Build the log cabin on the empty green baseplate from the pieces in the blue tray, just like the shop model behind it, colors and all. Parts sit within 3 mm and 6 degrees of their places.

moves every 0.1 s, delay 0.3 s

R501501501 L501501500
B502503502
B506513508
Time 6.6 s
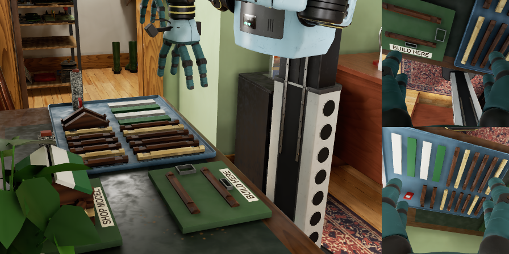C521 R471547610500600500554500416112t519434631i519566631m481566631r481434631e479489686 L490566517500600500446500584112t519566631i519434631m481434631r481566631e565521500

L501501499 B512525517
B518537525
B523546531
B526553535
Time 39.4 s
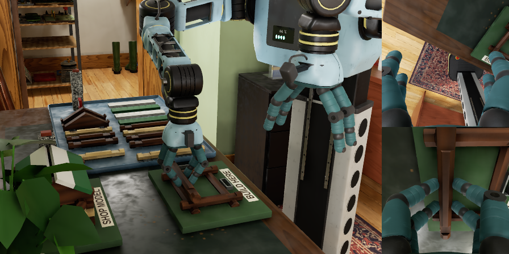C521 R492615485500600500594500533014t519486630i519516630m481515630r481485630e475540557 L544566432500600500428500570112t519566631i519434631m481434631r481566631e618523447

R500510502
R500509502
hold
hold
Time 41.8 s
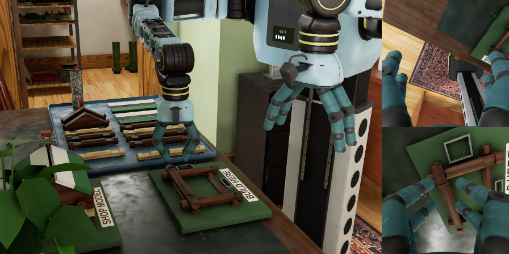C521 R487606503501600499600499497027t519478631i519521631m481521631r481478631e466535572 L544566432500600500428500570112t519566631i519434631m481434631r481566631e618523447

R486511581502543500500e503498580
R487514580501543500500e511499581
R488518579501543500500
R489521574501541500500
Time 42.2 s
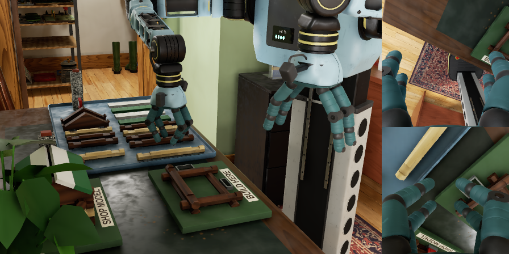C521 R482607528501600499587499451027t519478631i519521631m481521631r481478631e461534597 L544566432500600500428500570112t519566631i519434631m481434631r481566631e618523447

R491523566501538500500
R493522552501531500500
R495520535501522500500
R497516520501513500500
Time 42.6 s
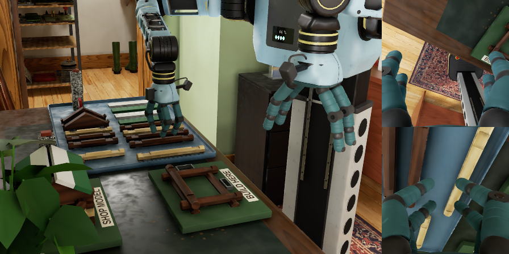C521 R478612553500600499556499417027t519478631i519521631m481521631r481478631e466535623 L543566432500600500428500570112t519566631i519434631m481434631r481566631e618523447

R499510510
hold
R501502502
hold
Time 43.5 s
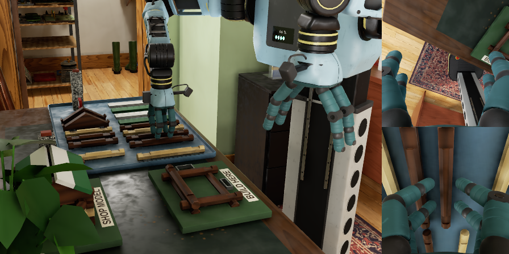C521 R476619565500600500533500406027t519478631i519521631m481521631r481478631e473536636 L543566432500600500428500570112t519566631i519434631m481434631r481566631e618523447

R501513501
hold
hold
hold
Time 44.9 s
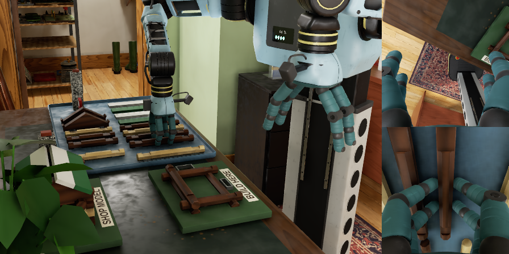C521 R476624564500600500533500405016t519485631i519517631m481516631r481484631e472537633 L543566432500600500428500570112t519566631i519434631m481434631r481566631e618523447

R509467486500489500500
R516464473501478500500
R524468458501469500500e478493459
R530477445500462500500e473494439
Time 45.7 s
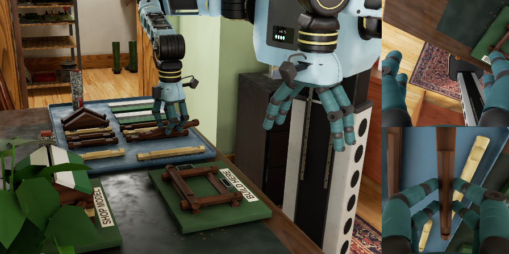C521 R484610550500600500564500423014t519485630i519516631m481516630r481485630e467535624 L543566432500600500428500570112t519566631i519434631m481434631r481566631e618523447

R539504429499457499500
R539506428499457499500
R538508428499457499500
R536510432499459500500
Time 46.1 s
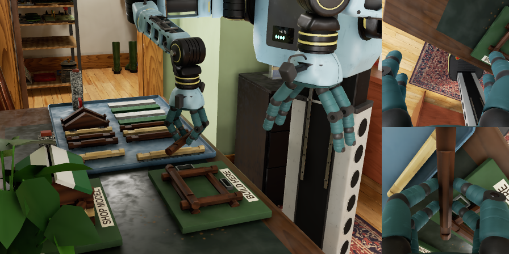C521 R495609528499600501592501461014t519485630i519516631m481516630r481485630e461535596 L543566432500600500428500570112t519566631i519434631m481434631r481566631e618523447

R531511438498463500500
R525512451498470500500e528505452
R517512466498478499500
R509510480498486500500
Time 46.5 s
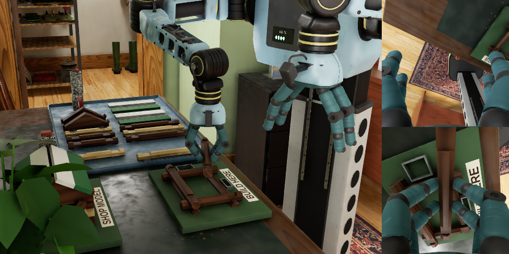C521 R507611505500600502600500507014t519485630i519516631m481515630r481485630e467537570 L544566432500600500428500570112t519566631i519434631m481434631r481566631e618523447

hold
hold
hold
hold
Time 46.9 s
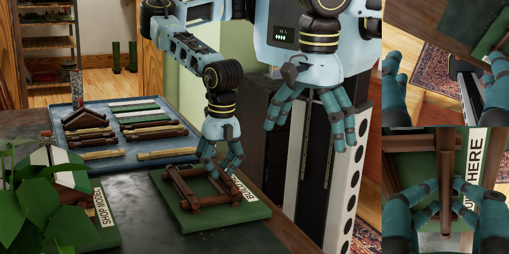C521 R513614493500600501595500532014t519485630i519516631m481515630r481485630e475539557 L544566432500600500428500570112t519566631i519434631m481434631r481566631e618523447

hold
hold
hold
R499501502
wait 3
R500503501500500499500
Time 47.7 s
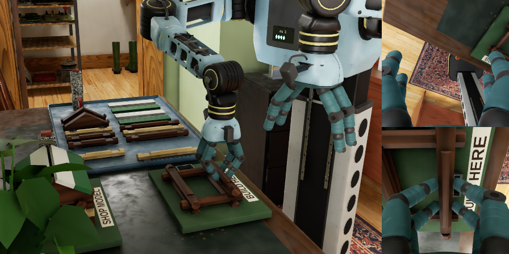C521 R512615493499600500595501533014t519485630i519516631m481515630r481485630e475540556 L544566432500600500428500570112t519566631i519434631m481434631r481566631e618523447

R500505502500499498500
R500508502
R500510502
R499510501
R500508501
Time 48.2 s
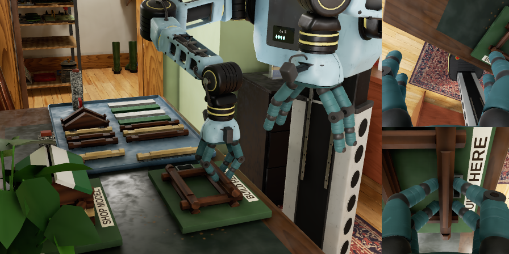C521 R512616493501600500594499533014t519485630i519516631m481515630r481485630e475540556 L544566432500600500428500570112t519566631i519434631m481434631r481566631e618523447

R500505501
hold
hold
hold
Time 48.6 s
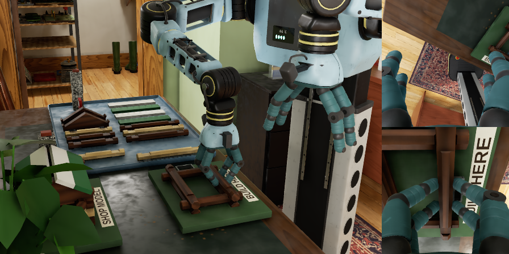C521 R512619493501600500594499534014t519485630i519516631m481515630r481485630e475542557 L544566432500600500428500570112t519566631i519434631m481434631r481566631e618523447

Rt500508497i500487495m500487495r500512495
Rt500503499i500495498m500496498r500504498
Rt500499500i500501500m500501500r500499500
Rt500497500i500503500m500503500r500497500
Rt500496500i500504500m500504500r500496500
hold
Rt500497500
Rr500498500
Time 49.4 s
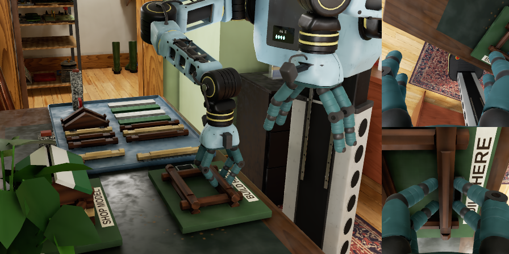C521 R512619493501600500594499533019t519483631i519518631m481518631r481483630e476542557 L544566432500600500428500570112t519566631i519434631m481434631r481566631e618523447

R500500501t500498500i500501500m500501500
R500493501
R497485503500501500500
R486477510500508500500
R472475519501516500500
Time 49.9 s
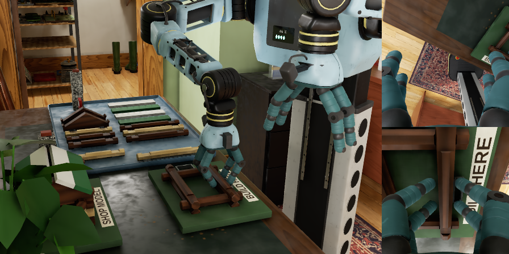C521 R512619493501600500594499533026t519479631i519521631m481521631r481479630e476542557 L544566432500600500428500570112t519566631i519434631m481434631r481566631e618523447

R454479530501527500500
R441487538501535500500e473487551
R433495544501541500500e475490557
R430500546501543501500e479491560
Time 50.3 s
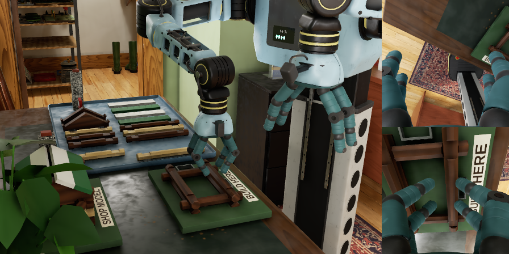C521 R507612496501600500597499524027t519479631i519521631m481521631r481479630e472539560 L544566432500600500428500570112t519566631i519434631m481434631r481566631e618523447

R429504546501544501500e484494560
R428506546501544501500e489496557
R427508545501545501500e494499551
R427509545501545501500e497498545
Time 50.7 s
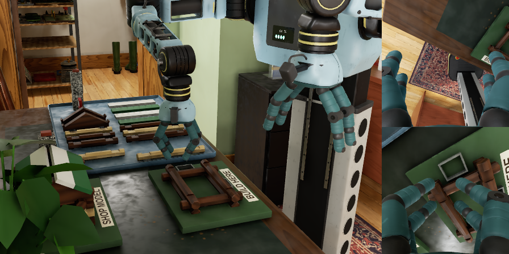C521 R486610510501600500598499480027t519479631i519521631m481521631r481479630e464536578 L544566432500600500428500570112t519566631i519434631m481434631r481566631e618523447

R427510544501544501500
R428511542500543501500
R432512538500539501500
R439513533500534501500
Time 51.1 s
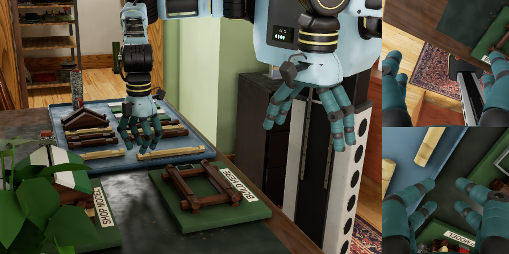C521 R462612524501600500576499435027t519479631i519521631m481521631r481479630e461535595 L543566432500600500428500570112t519566631i519434631m481434631r481566631e618522447

R454514524501525501500
R470514515501516501500
R485510507
R494506503500503501500
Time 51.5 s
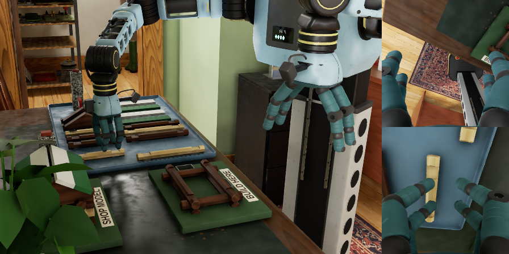C521 R441615536501600500542499409027t519479631i519521631m481521631r481479630e462537605 L543566432500600500428500570112t519566631i519434631m481434631r481566631e618523447

R499502501
hold
hold
hold
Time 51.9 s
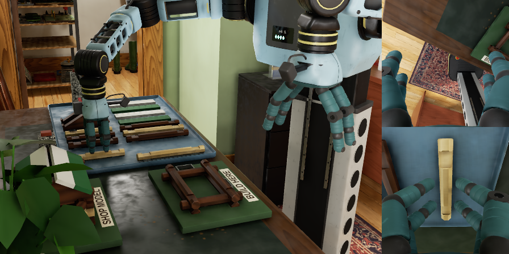C521 R435618538501600500532500405027t519479631i519521631m481521631r481479630e462538605 L543566432500600500428500570112t519566631i519434631m481434631r481566631e618523447

hold
R502500499
hold
hold
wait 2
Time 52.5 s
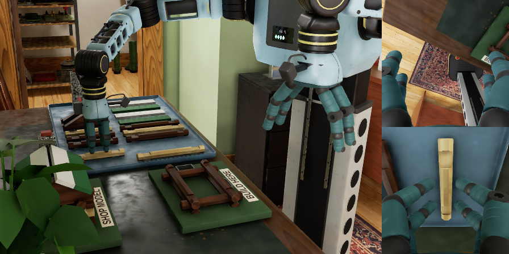C521 R435618538500600500533500405027t519479631i519521631m481521631r481479630e462538605 L543566432500600500428500570112t519566631i519434631m481434631r481566631e618523447

R501507500
R501512501499500501500
R501517501
R501518501
R501513500
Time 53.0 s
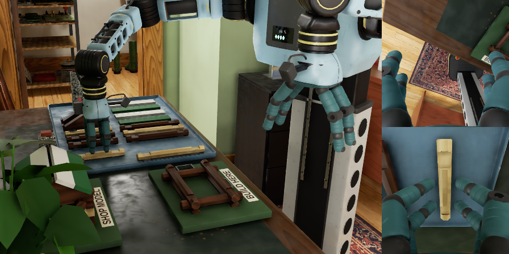C521 R435619538500600500533500405027t519479631i519521631m481521631r481479630e462538605 L543566432500600500428500570112t519566631i519434631m481434631r481566631e618523447

R501508501
hold
hold
hold
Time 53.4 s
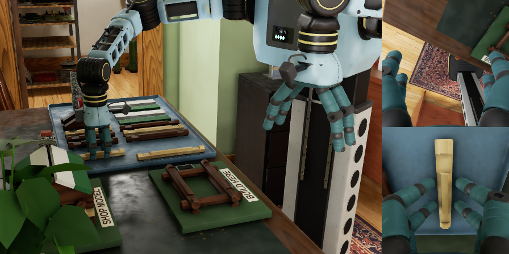C521 R435624538500600500533500405027t519479631i519521631m481521631r481479630e462540604 L543566432500600500428500570112t519566631i519434631m481434631r481566631e618523447

Rt500504500i500495500m500496500r500504500
hold
Ri500495500
Rt500504500i500496500m500496500r500503500
Rr500503500
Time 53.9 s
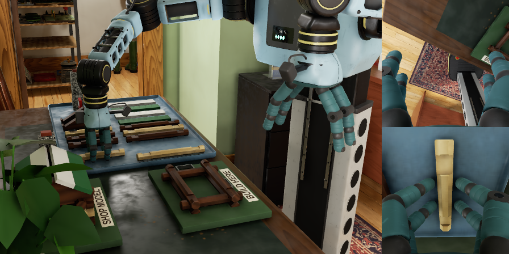C521 R435624538500600500533500405025t519479631i519521631m481521631r481480630e462541604 L543566432500600500428500570112t519566631i519434631m481434631r481566631e618523447

Rt500505498i500490496m500491497r500508497
Rt500511495i500480491m500481492r500519492
Rt500515493i500474487m500476488r500524488
R500499500i500476488r500523489
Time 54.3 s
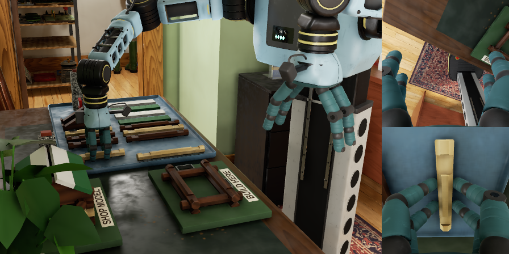C521 R435624538500600500533500405017t519483631i519517631m481517631r481483631e462541604 L543566432500600500428500570112t519566631i519434631m481434631r481566631e618523447

R500492500i500476488
R502484499r500523489
R509474494e498486500
R519468486
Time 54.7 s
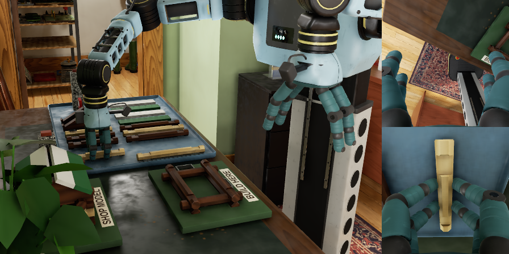C521 R435624538500600500533500405014t519485630i519515630m481515630r481485630e462541604 L543566432500600500428500570112t519566631i519434631m481434631r481566631e618523447

R534470472
R548476461
R557484452
R560490448
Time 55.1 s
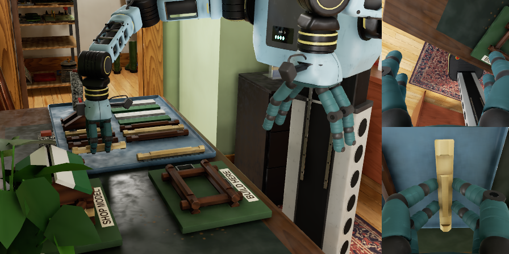C521 R437617536499600499533500405014t519485630i519515630m481515630r481485630e462537605 L543566432500600500428500570112t519566631i519434631m481434631r481566631e618523447

R561495446e503497450
R561497445500500499500
R561499444
R561499444
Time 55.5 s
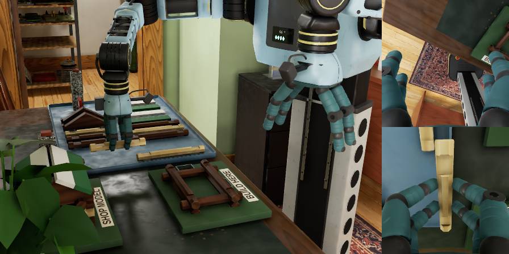C521 R453611522499600500532500405014t519485630i519515630m481515630r481485630e461536596 L543566432500600500428500570112t519566631i519434631m481434631r481566631e618523447

R561500445
R561501446e526503441
R562502446e532502441
R561502447
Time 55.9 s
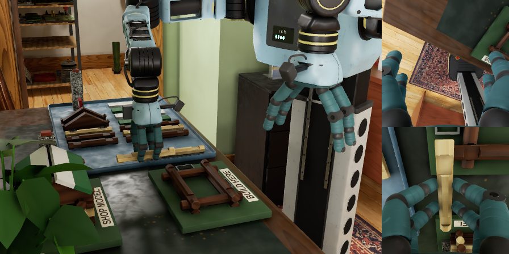C521 R472610504500600501532501405014t519485630i519515630m481515630r481485630e464537578 L544566432500600500428500570112t519566631i519434631m481434631r481566631e618523447

R557503451
R551504457
R539506468
R527506479
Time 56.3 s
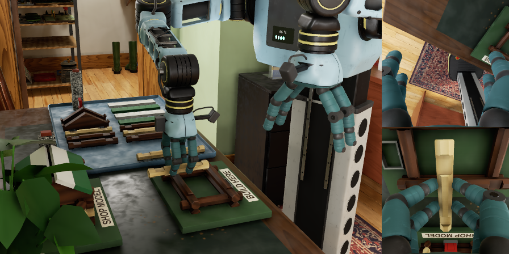C521 R492610486500600501532501405014t519485630i519515630m481515630r481485630e474538558 L544566432500600500428500570112t519566631i519434631m481434631r481566631e618523447

R514505489
hold
hold
R500501501
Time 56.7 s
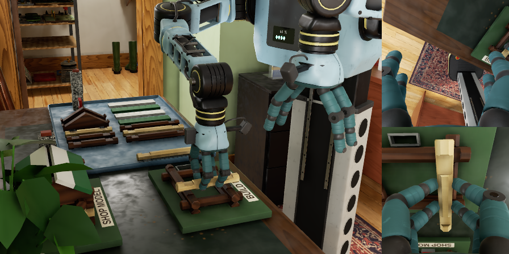C521 R506612474500600501532501405014t519485630i519515630m481515630r481485630e485541546 L544566431500600500428500570112t519566631i519434631m481434631r481566631e618523447

hold
hold
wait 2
R499500503
hold
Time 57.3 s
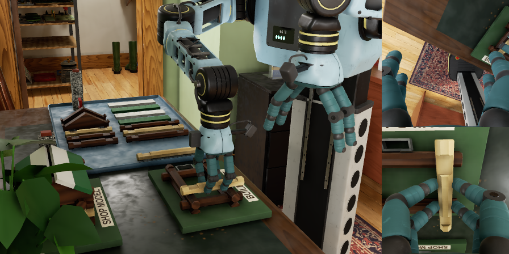C521 R508612472500600500532500405014t519485630i519515630m481515630r481485630e487542545 L544566432500600500428500570112t519566631i519434631m481434631r481566631e618523447

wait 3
R500503501
R500506501499500500500
R500510501
R500511502
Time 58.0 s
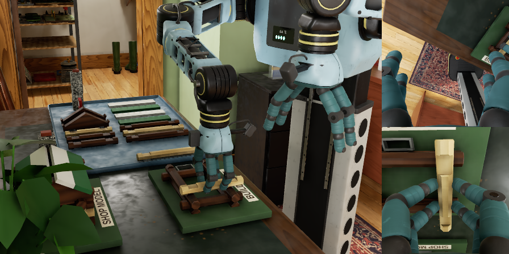C521 R508612473500600500532500405014t519485630i519515630m481515630r481485630e486542545 L544566432500600500428500570112t519566631i519434631m481434631r481566631e618523447

R500510502
R500508502
hold
R500503501
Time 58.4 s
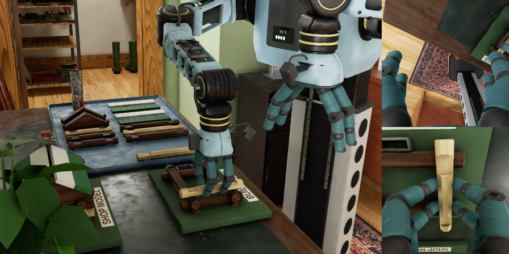C521 R508615473500600499532499405014t519485630i519515630m481515630r481485630e487543545 L544566432500600500428500570112t519566631i519434631m481434631r481566631e618523447

hold
hold
hold
Rt500507498i500487495m500488495r500512495
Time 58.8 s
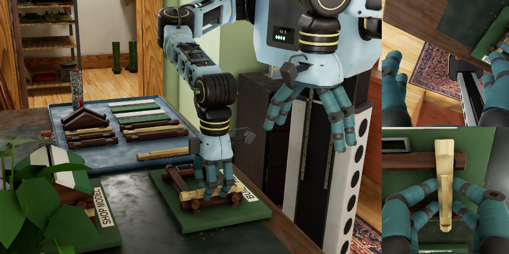C521 R508616473500600499532499405014t519485630i519515630m481515630r481485630e487544545 L544566432500600500428500570112t519566631i519434631m481434631r481566631e618523447

Rt500501500i500501500m500501500r500501500
Rt500498500i500502500m500502500r500498500
Rt500497500i500503500m500503500r500497500
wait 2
Rt500499500i500503500m500502500r500499500
Rt500498500m500502500r500498500
R500496502t500498501m500502501r500498501
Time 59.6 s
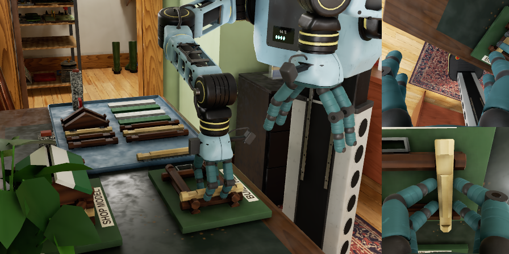C521 R508617473500600499532499405020t519481630i519518631m481518630r481482630e487544545 L544566432500600500428500570112t519566631i519434631m481434631r481566631e618523447

R500487502m500502501r500498501e497487500
R493479509
R482474523t500499500i500501500m500501500
R468476540
R457482555
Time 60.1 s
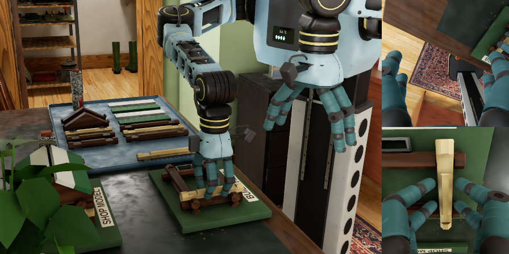C521 R508614473500600499532499405025t519479631i519521631m481521631r481479631e487543545 L544566432500600500428500570112t519566631i519434631m481434631r481566631e618523447

R450490566e454485564
R447496571
R446501573
R446503573
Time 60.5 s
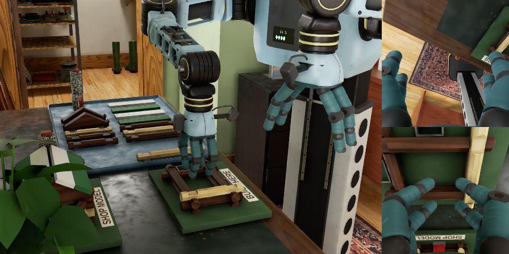C521 R498607485500600498532499405027t519478631i519521631m481521631r481479631e476538555 L544566432500600500428500570112t519566631i519434631m481434631r481566631e618523447

R446505574
R446507574e489496574
R446508574e496496573
R446508573e502495569
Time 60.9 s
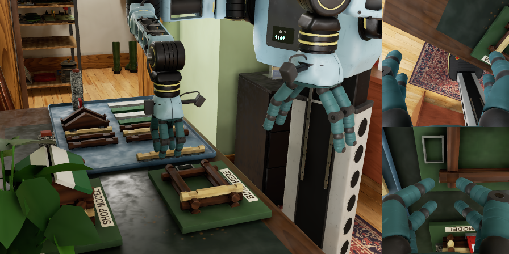C521 R480607508500600498532498405027t519478631i519522631m481521631r481479631e464535578 L544566432500600500428500570112t519566631i519434631m481434631r481566631e618523447

R445508573
R445508572
R444508572
R444509571
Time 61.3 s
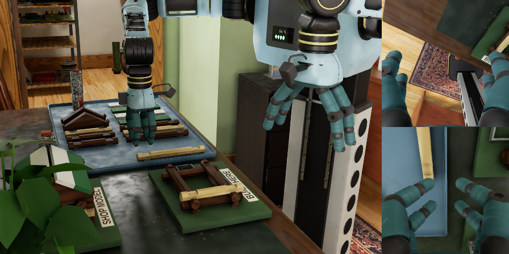C521 R463609531500600498532498405027t519478631i519522631m481521631r481479631e461534603 L543566432500600500428500570112t519566631i519434631m481434631r481566631e618523447

R443509571
R442509570
R443510567501500501500
R446512561
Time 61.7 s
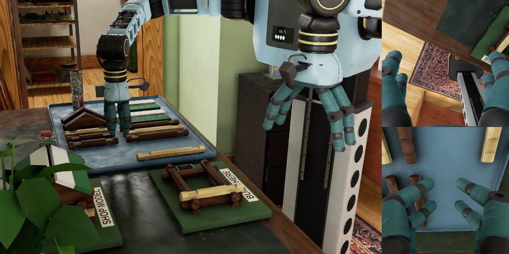C521 R445611553501600498533498405027t519478631i519522631m481521631r481479631e466534622 L543566432500600500428500570112t519566631i519434631m481434631r481566631e618523447

R455515550
R468517534
R482515520
R492510509
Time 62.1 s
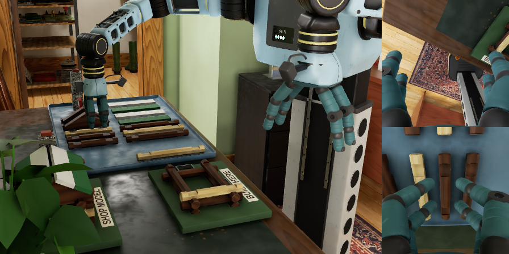C521 R427614574501600499533498405027t519478631i519522631m481521631r481479631e471535632 L543566432500600500428500570112t519566631i519434631m481434631r481566631e618523447

hold
hold
hold
hold
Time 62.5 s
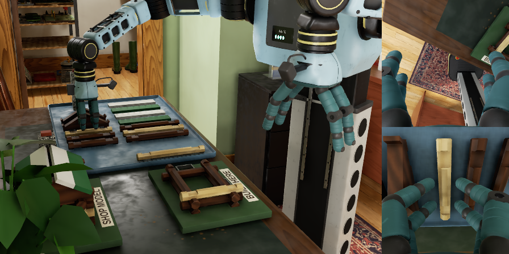C521 R420619581500600499533499405027t519478631i519522631m481521631r481479631e471536631 L543566432500600500428500570112t519566631i519434631m481434631r481566631e618523447

hold
hold
R502500499
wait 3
R501506500501499500500
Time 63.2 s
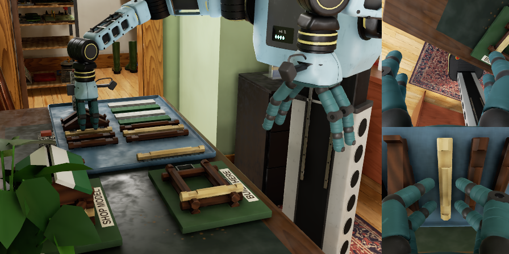C521 R420619581500600499533499405027t519478631i519522631m481521631r481479631e470536631 L543566432500600500428500570112t519566631i519434631m481434631r481566631e618523447

R501512500
R501516501
R501517501e497498495
R502512501e497498495
hold
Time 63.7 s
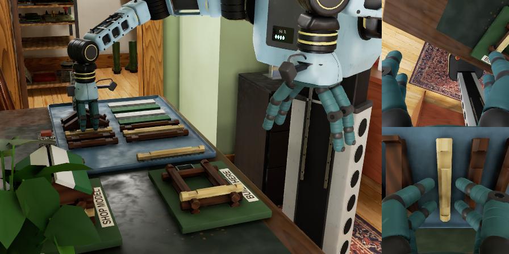C521 R420620580500600500533500406027t519478631i519522631m481521631r481479631e470536631 L543566432500600500428500570112t519566631i519434631m481434631r481566631e618523447

hold
hold
hold
Rt500505500i500496500m500495500r500505500
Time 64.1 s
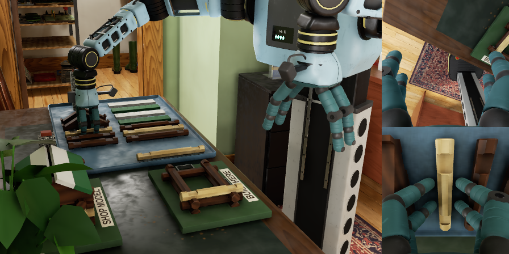C521 R420624581500600500533500406027t519478631i519522631m481521631r481479631e469536629 L543566432500600500428500570112t519566631i519434631m481434631r481566631e618523447

hold
Rt500505500i500496500m500495500r500505500
Rt500504500i500496500m500496500r500504500
Rt500502499i500496499m500496499r500504499
Rt500509496i500486495m500486494r500515494
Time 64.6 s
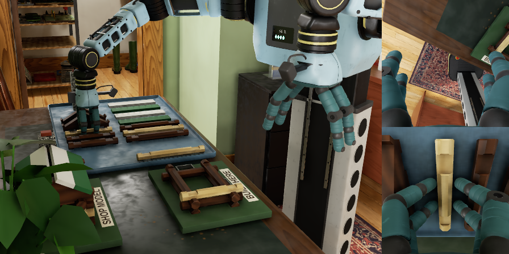C521 R420624581500600500533500406021t519482631i519519631m481518631r481482631e469536629 L543566432500600500428500570112t519566631i519434631m481434631r481566631e618523447

R501499500t500514494i500478490m500477489r500523489
R500492500
R502482498t500512495i500480491m500479490r500521490
R511472490
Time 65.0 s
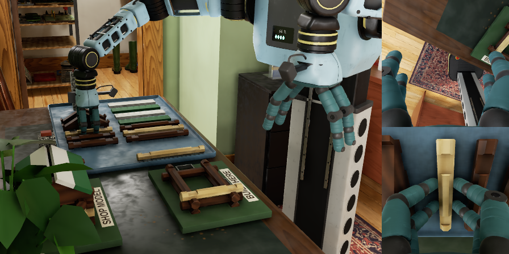C521 R420624581500600500533500406016t519485630i519516631m481516631r481484631e469536629 L543566432500600500428500570112t519566631i519434631m481434631r481566631e618523447

R522466479i500481491
R537469464
R549475452
R558484444
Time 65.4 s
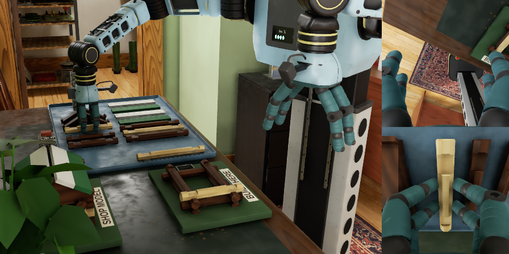C521 R421620580500600500533500406014t519485630i519516630m481515630r481485631e470535631 L543566432500600500428500570112t519566631i519434631m481434631r481566631e618523447

R561490440
R563495438e485499469
R564498438499501499500e483498459
R565500438e483497452
